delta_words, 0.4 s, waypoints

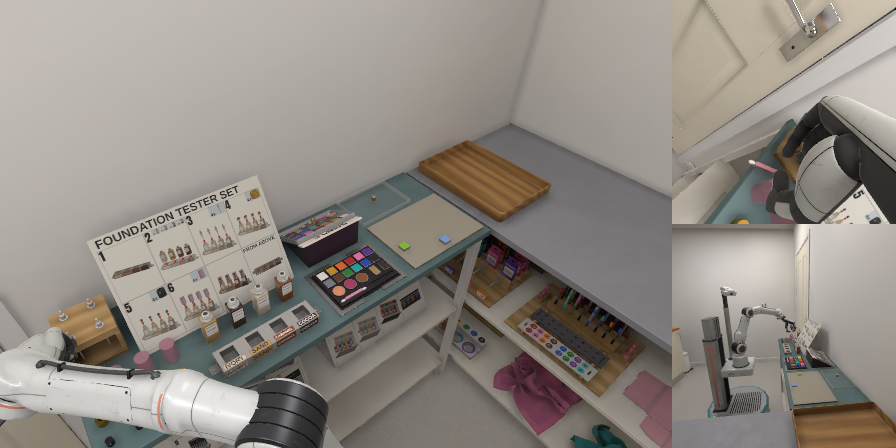R -555 857 475, 11 96 25, -78 -7 62, 11, tips 24 43 154, 25 88 156, 9 62 105, -14 57 93, -30 56 84. Base. Camera 930, 0 66 75, 100 0 0

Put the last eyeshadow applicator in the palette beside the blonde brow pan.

R left 19 down 24 away 3 tipaway 8 cw 7 tipright 4 close 4t500503499i500497500m500501500r499500501l500500500 B500500500
